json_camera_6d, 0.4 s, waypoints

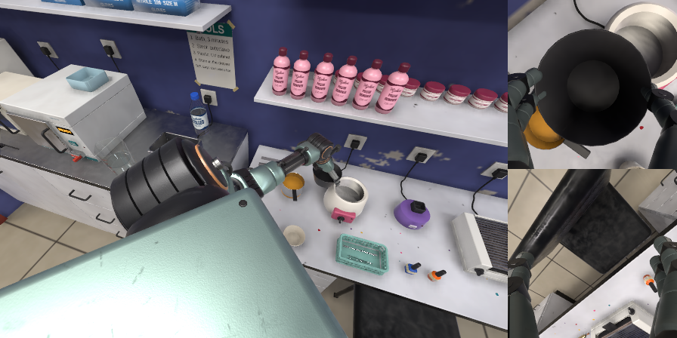R 546 466 446, 0 65 76, -46 -68 58, 126, tips 0 -75 146, 12 74 147, -12 74 147. L 303 13 913, 39 37 84, 51 68 -53, 107, tips 0 63 146, 12 -61 146, -12 -60 147. Camera 1676, 0 -65 -76
{"right": {"position": [0.546, 0.466, 0.446], "rotation": [-0.890, 0.347, -0.295, -0.456, -0.676, 0.579], "gripper": 0.126, "thumb": [0.000, -0.075, 0.146], "index": [0.012, 0.074, 0.147], "middle": [-0.012, 0.074, 0.147]}, "left": {"position": [0.303, 0.013, 0.913], "rotation": [0.770, -0.633, -0.077, 0.507, 0.680, -0.529], "gripper": 0.107, "thumb": [0.000, 0.063, 0.146], "index": [0.012, -0.061, 0.146], "middle": [-0.012, -0.060, 0.147]}}

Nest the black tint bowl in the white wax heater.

{"right": {"position": [0.546, 0.466, 0.446], "rotation": [-0.890, 0.348, -0.294, -0.456, -0.677, 0.578], "gripper": 0.126, "thumb": [0.000, -0.075, 0.146], "index": [0.012, 0.074, 0.147], "middle": [-0.012, 0.074, 0.147]}, "left": {"position": [0.414, 0.039, 0.886], "rotation": [0.829, -0.536, -0.159, 0.365, 0.734, -0.573], "gripper": 0.092, "thumb": [0.000, 0.052, 0.147], "index": [0.012, -0.050, 0.148], "middle": [-0.012, -0.052, 0.148]}}
